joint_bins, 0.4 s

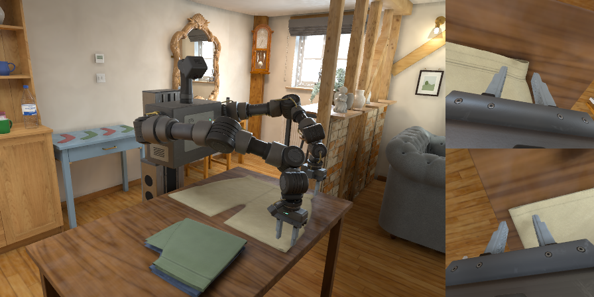R joints 99 2 -135 44 -64 39 53, 679 -195 43, -3 0 -100, -99 12 3, 46. L joints 104 21 -126 76 -64 22 49, 610 254 42, -4 0 -100, 99 -11 -4, 46. Torso joints 636. Base. Camera 995 -1053 612, -55 79 -28, 82 57 3

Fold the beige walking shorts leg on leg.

120 126 126 121 133 127 127 108 120 127 127 126 132 120 128 107 128 128 128 128
